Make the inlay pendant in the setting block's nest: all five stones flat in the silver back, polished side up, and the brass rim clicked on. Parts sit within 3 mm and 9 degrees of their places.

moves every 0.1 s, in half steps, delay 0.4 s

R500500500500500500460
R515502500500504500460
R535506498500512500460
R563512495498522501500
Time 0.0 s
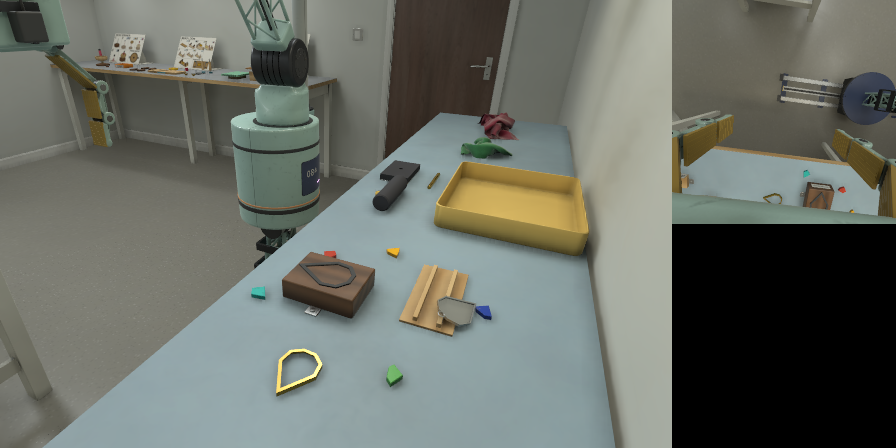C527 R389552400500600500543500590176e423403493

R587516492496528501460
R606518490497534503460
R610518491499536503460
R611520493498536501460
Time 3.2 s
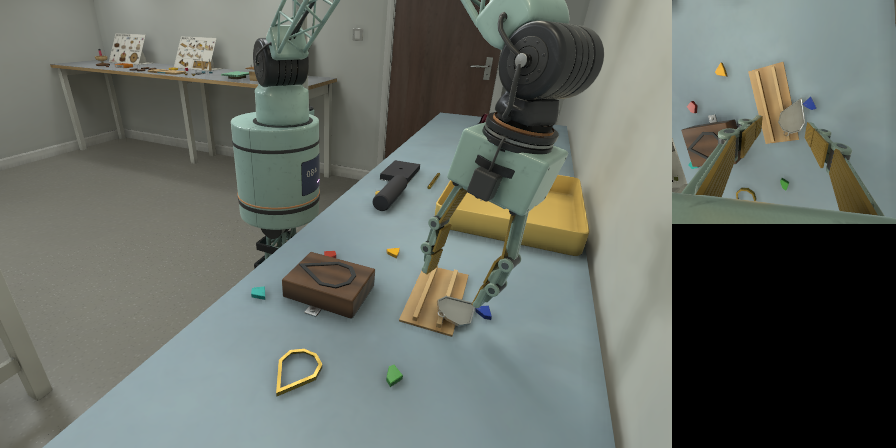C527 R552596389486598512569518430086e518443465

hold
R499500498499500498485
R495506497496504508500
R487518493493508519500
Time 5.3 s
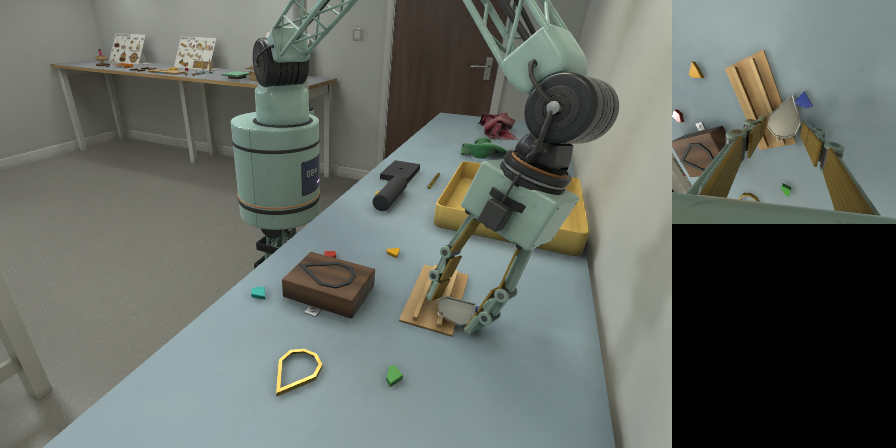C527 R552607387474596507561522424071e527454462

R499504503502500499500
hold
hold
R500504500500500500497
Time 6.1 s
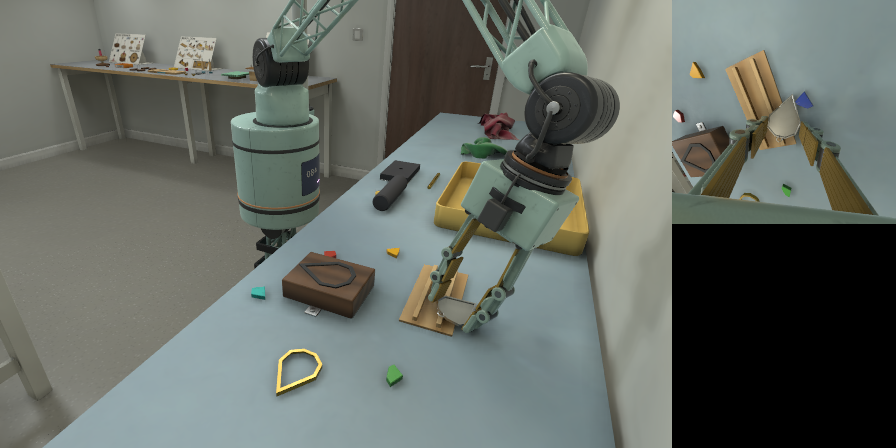C527 R552607387474596508561522424063e527454462

R485468507497482499500
R472464511499464496500
R458466513500448492500
R450470515500440492500
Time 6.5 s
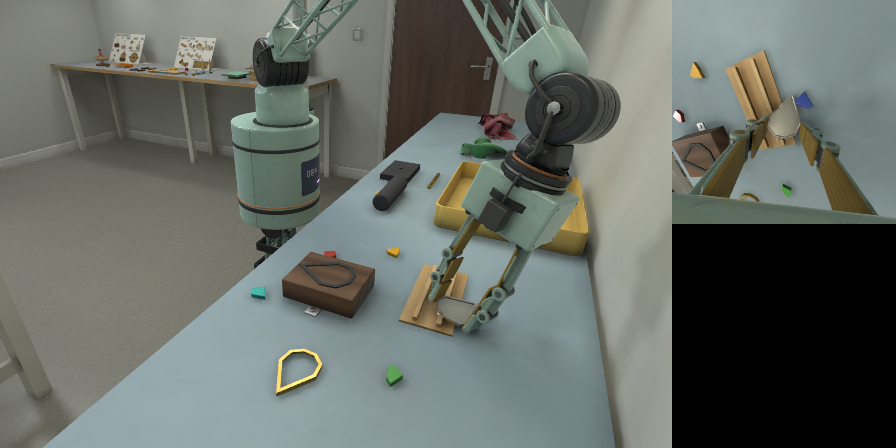C527 R552607387474596508561523424063e527454462

R445474519500436492500
R448478520501434491500
R447482519504434492500
R449482518506436492500
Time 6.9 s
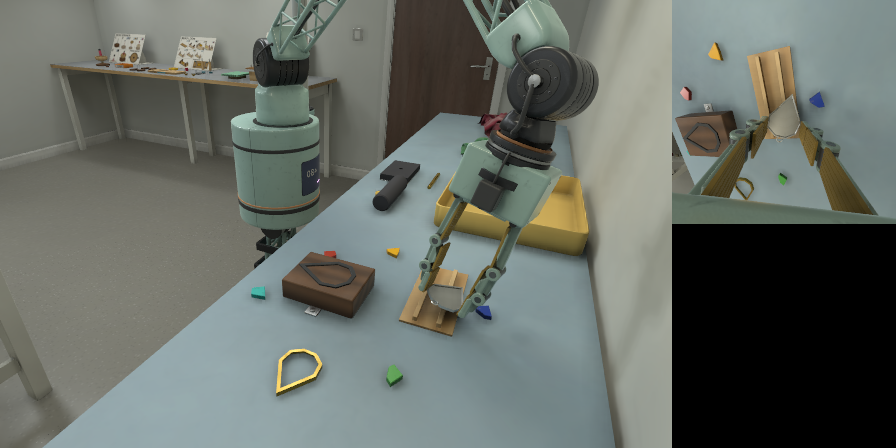C527 R546600388476597501578520441063e522442467

R451486517506440494500
R450486515507442496500
R455490516507444496500
R455490516509444495500
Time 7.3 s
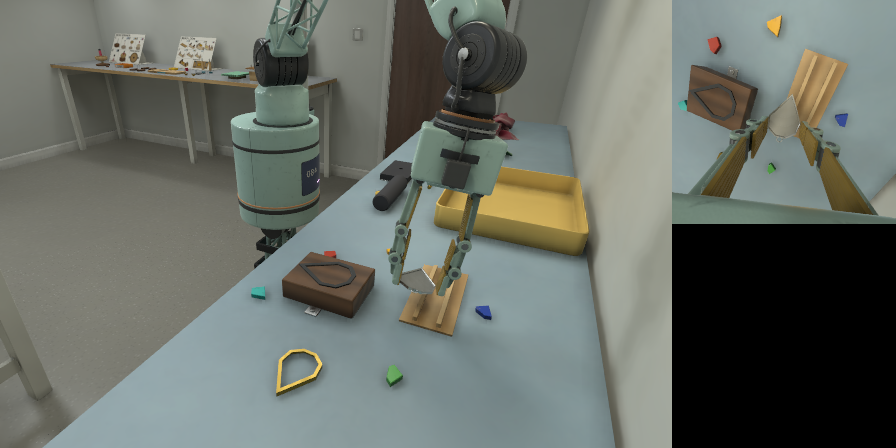C527 R535595392485598491598514485063e511428474

R455492516509444495500
R454494514510444497500
R452492515508444500500
R453496517510442499500
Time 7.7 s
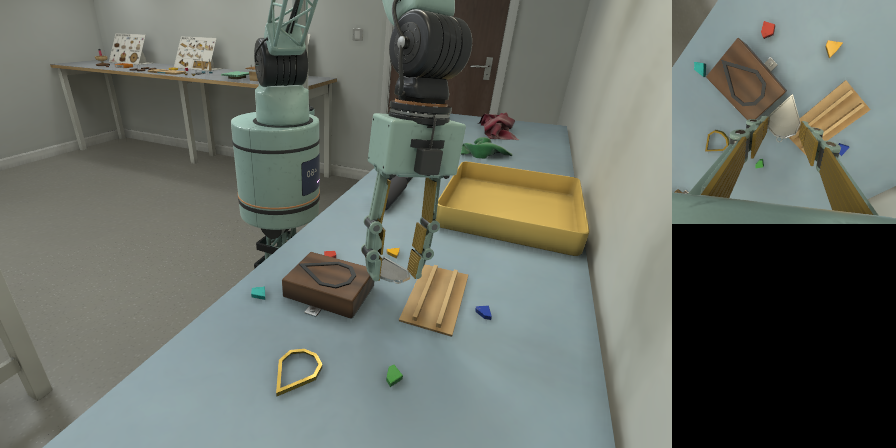C527 R524593396494599489595509530063e500420477

R452498519510440499500
R455502516508444500500
R459504515509450501500
R469510509507462502500
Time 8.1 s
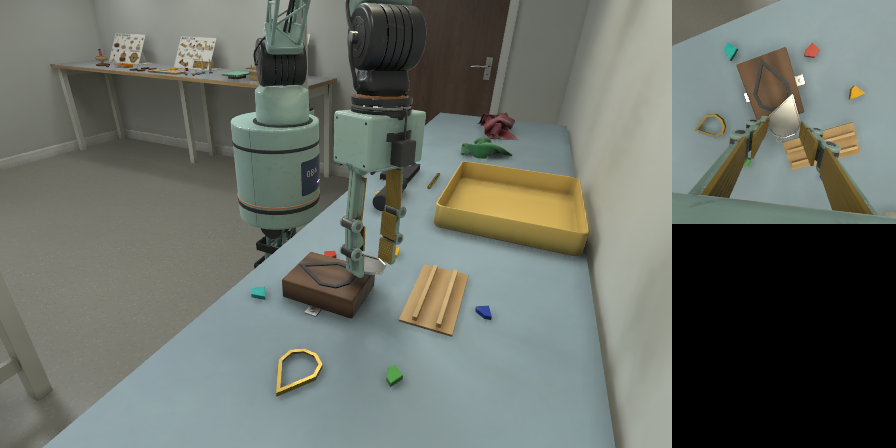C527 R514591399500600494574504567063e491416477

R481514506505476503500
R491510505503488501500
hold
hold
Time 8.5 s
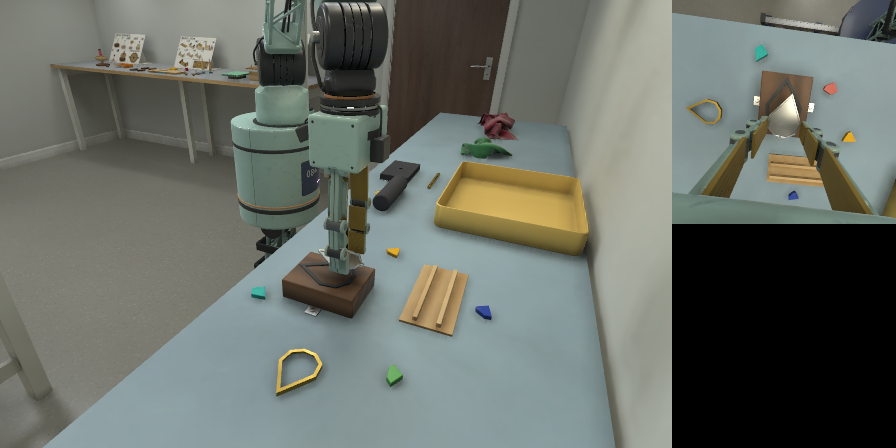C527 R505591403502600500540499592063e484416476

hold
R498508501501502502500
R497516499
R497522499
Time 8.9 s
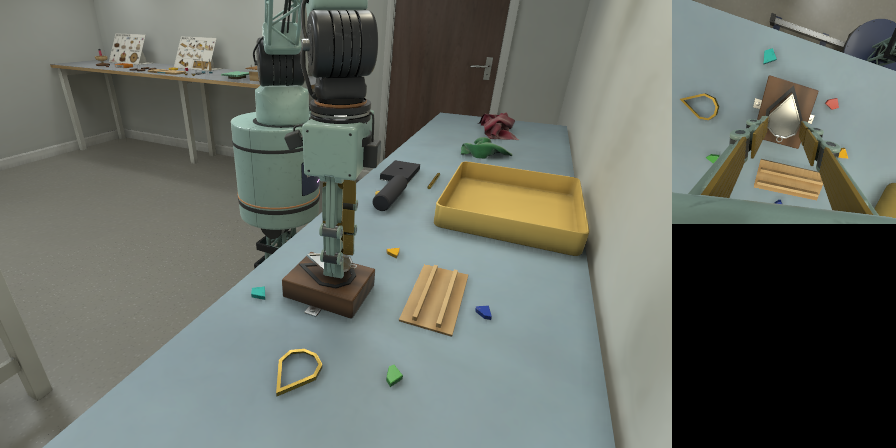C527 R502593404502600502529497596063e483417474

R497520499
R500514500
R500510500
hold
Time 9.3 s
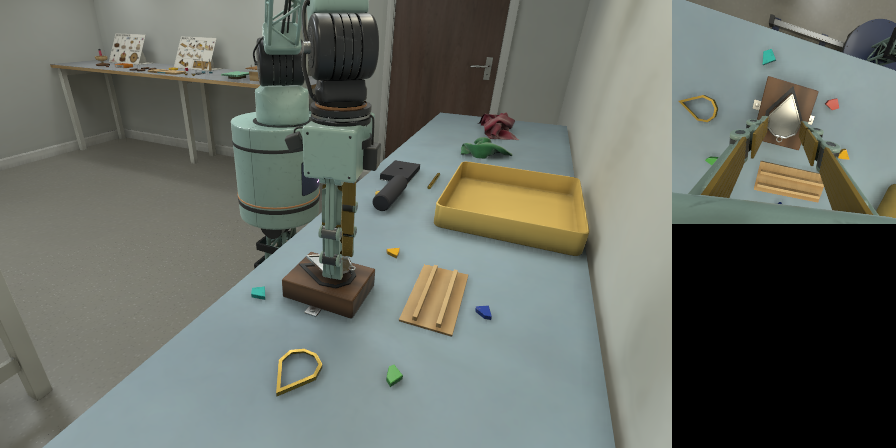C527 R502595404501600503529497596063e483418473

R500502500
hold
hold
R500502500500500500507
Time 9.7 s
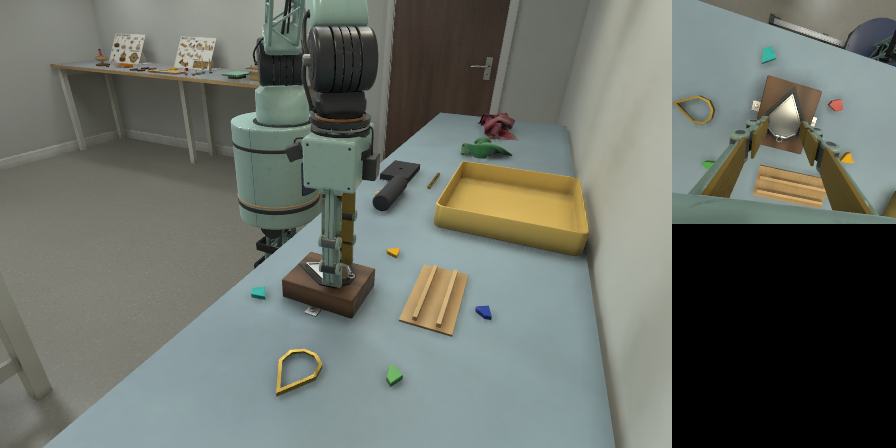C527 R501598404501600503530497596063e484420471

hold
hold
hold
hold
hold
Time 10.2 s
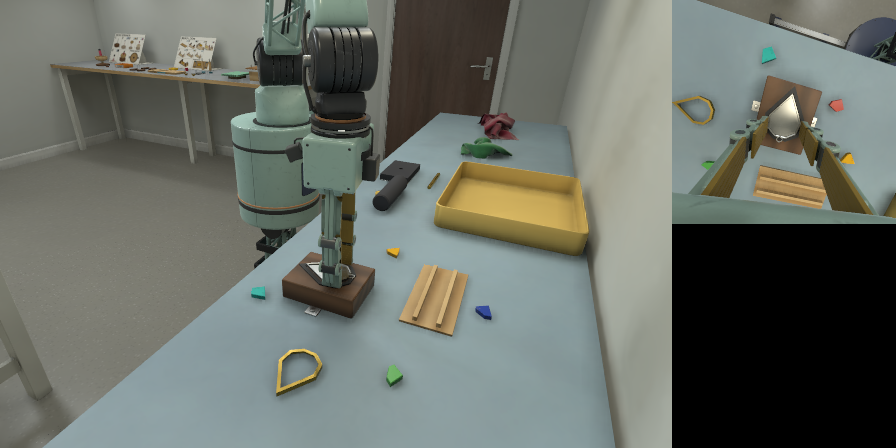C527 R501599404501600502530498595065e484420471

R500488500
R496476501
R477466501
R453466498498500501500
R424474497
R403488497
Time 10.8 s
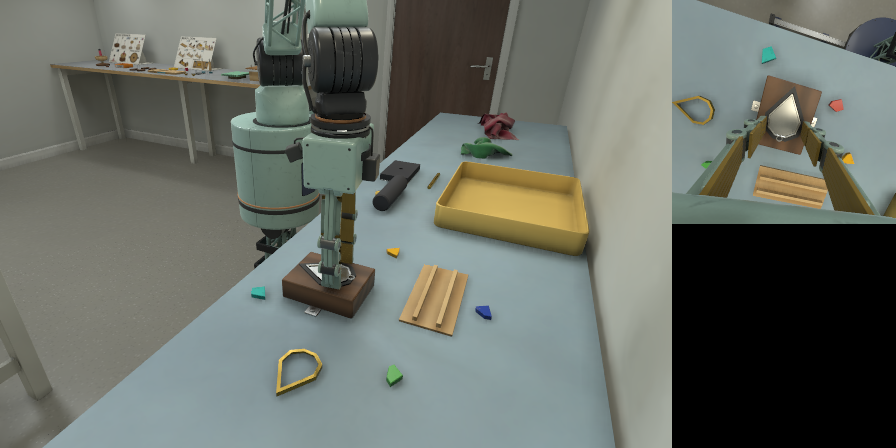C527 R501598404501600502530498595070e484420472

R396508495500498500500
R400524495499498503500
R417540496
R441548498499500503500
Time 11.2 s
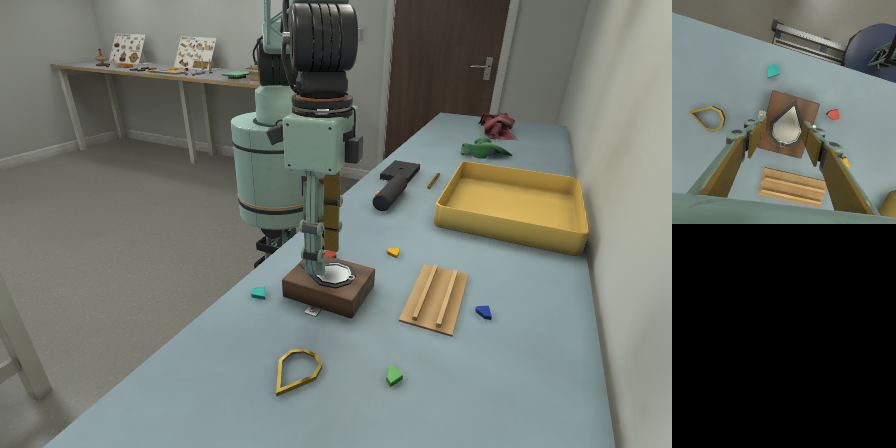C527 R492591403501600501529499596070e477415475

R468542497
R487532500
R498516501
hold
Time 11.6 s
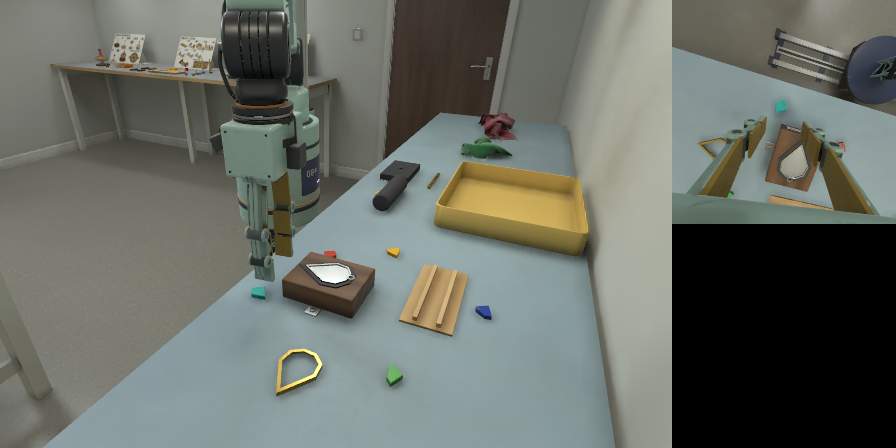C527 R473594402501600501529499596070e465416472

hold
hold
R500508500499498503471
R498516501
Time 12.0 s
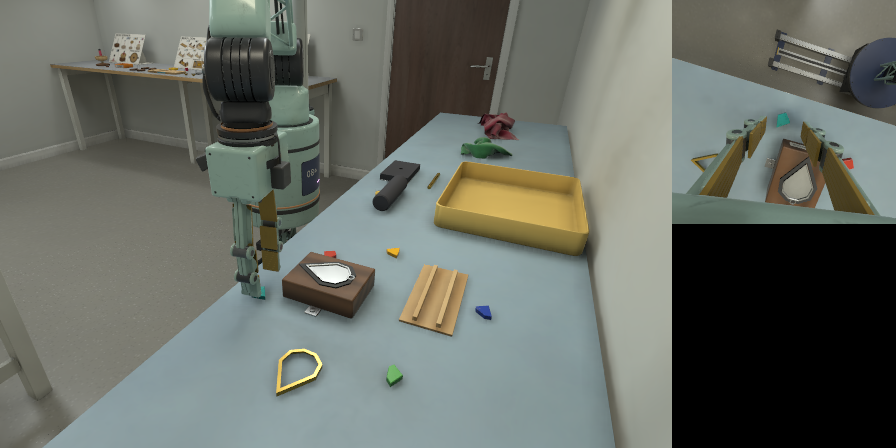C527 R467602402501600500529499596070e462420468

R497522499500498500500
R496524499
R497518499500498500500
R500512500
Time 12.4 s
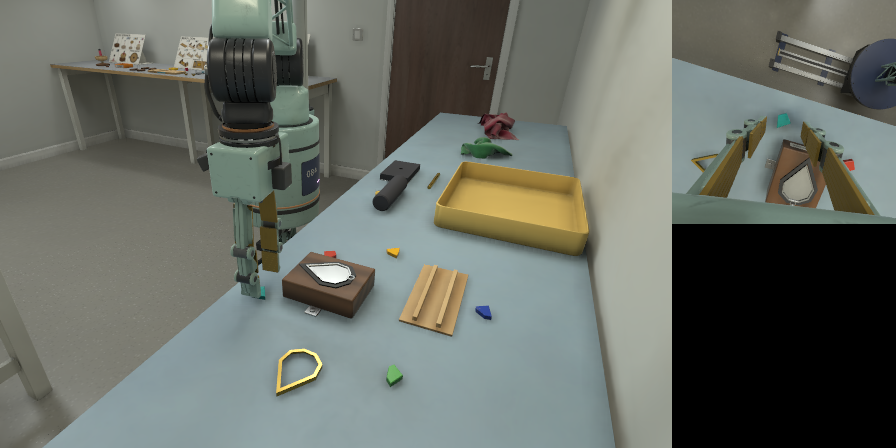C527 R467603402500600500528500596070e463420468

hold
hold
hold
R500500500500500500486
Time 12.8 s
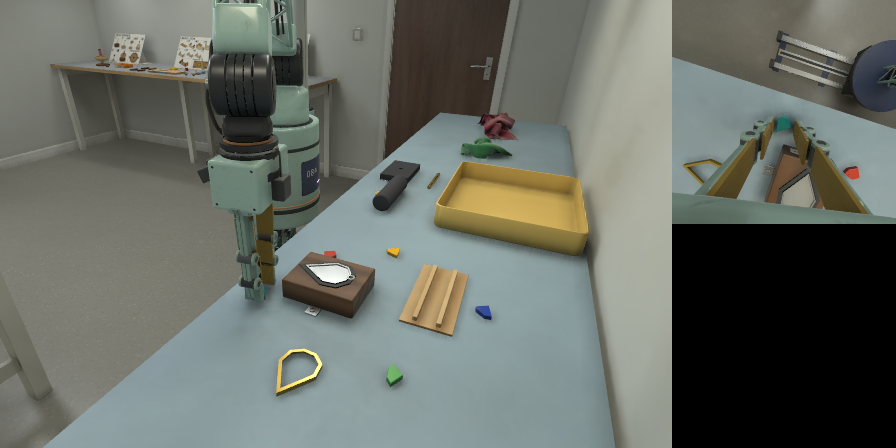C527 R466608402500600500527500596041e463423465

hold
hold
hold
hold
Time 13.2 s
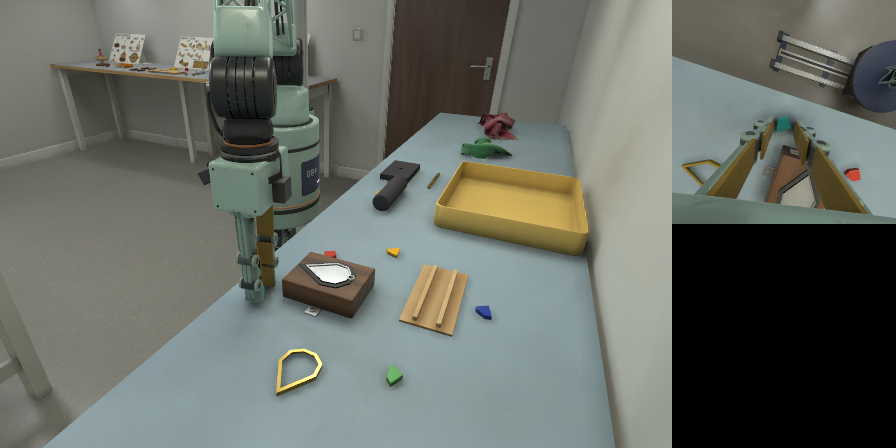C527 R466608402500600500526500596041e463424465

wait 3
R500490500
R500476500
R501464502
R502460499500504500500
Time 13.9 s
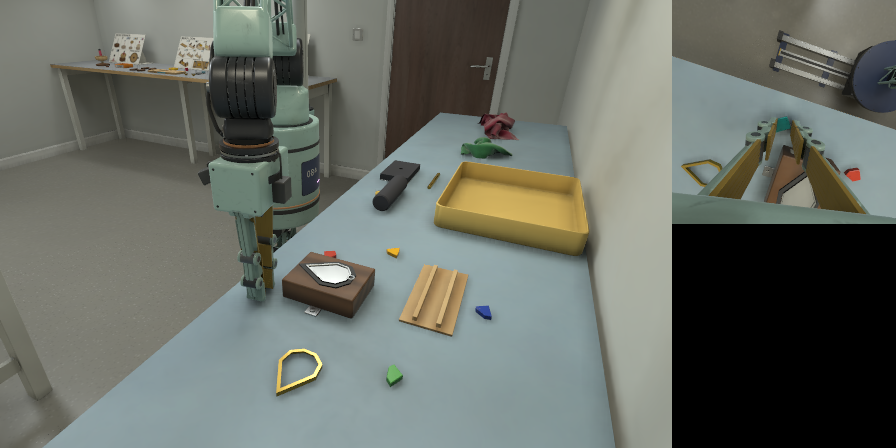C527 R466608402500600500526500596029e463424465

R506456500500516500500
R511456501500532500500
R518464503500550500500
R520474504502564499500
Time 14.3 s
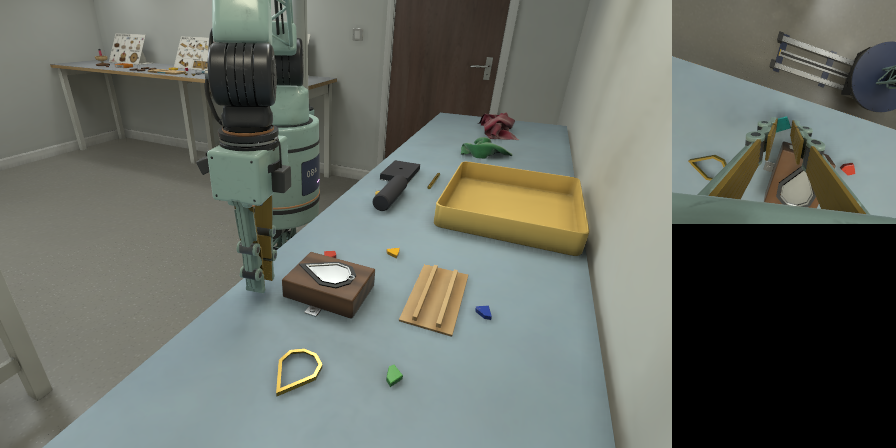C527 R466603402500600500527500596029e463421467

R522482504502570499500
R521484502502570499500
R524488503500568500500
R524492503500568500500
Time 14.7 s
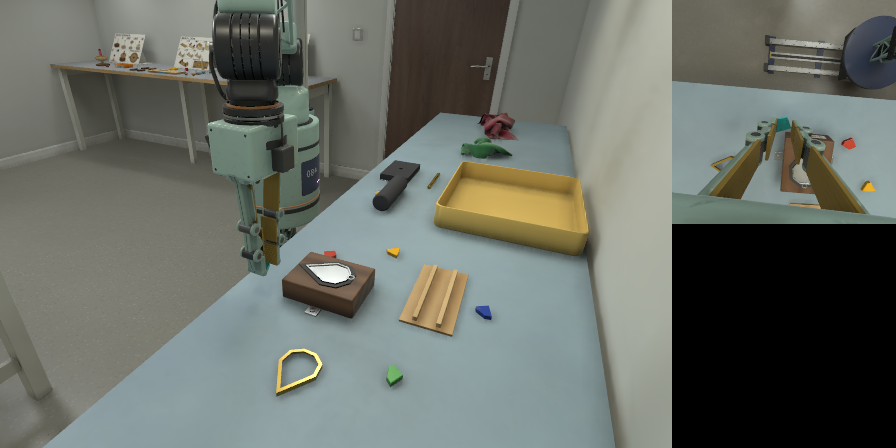C527 R469594403500600499553501585029e464415473

R523494506499568498500
R522496504501568497500
R522498504501568497500
R524498503502568499500
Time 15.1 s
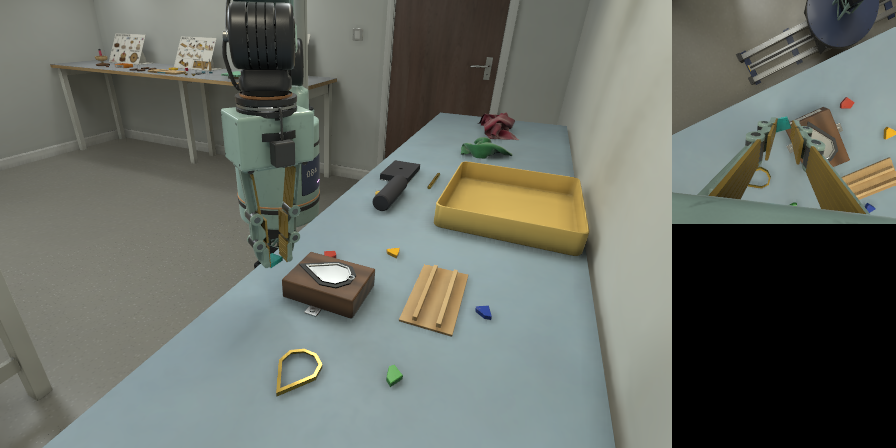C527 R474591403499600500588501547029e467414475

R522498504500568500500
R522500504499568498500
R522502504499568498500
R522502504500568500500
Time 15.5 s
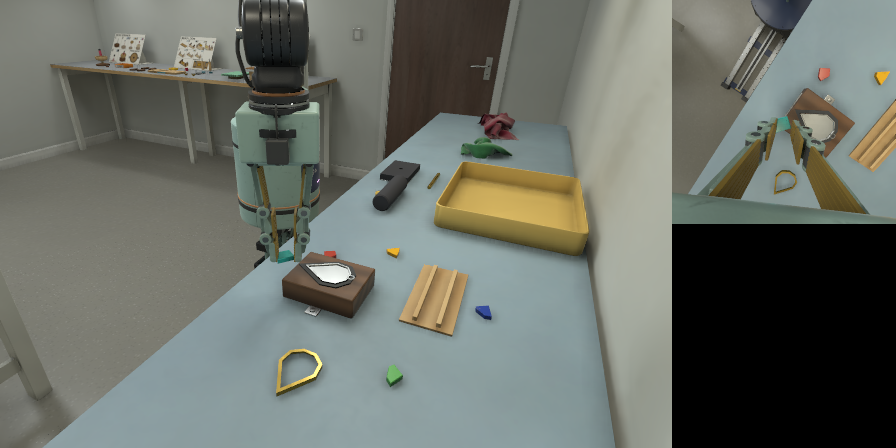C527 R479590404500600500600500497029e469413476

R525504505500568500500
R522504504499568498500
R522508504501568497500
R522510504501566497500
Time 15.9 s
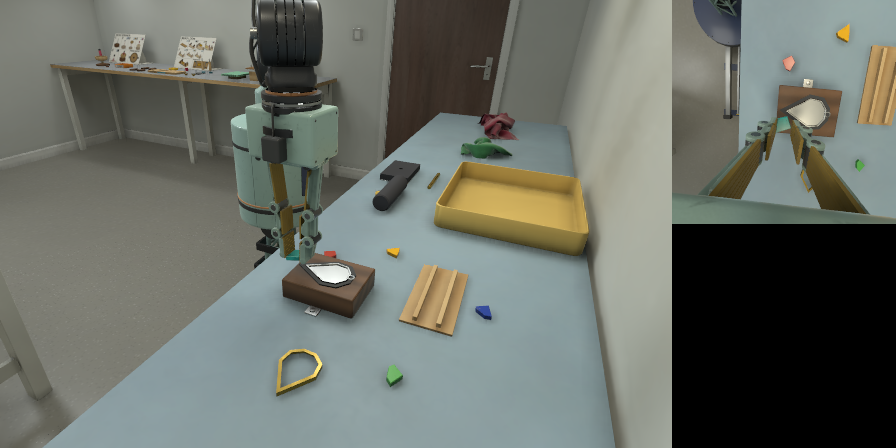C527 R484591405500600500585500447029e472413477

R520514502500560500500
R516514503500550500500
R513514502499536498500
R506514500499520498500
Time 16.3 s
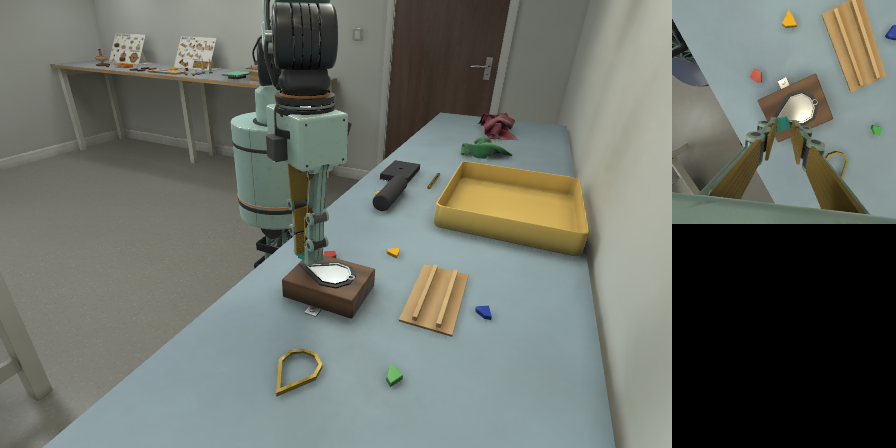C527 R489592406500600500548500412029e475413477

R502508499500508500500
R500504500500502500500
hold
hold
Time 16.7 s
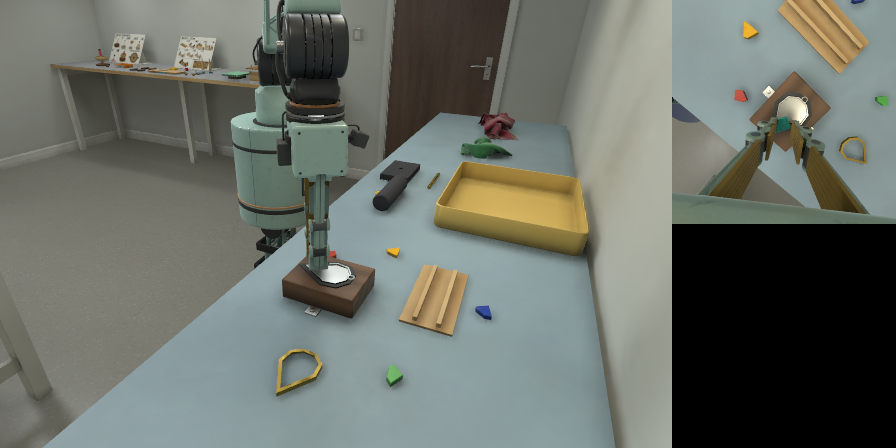C527 R492595406500600500516500401029e478415475

R500504500
R499508503
R499512503500502500500
R499510503
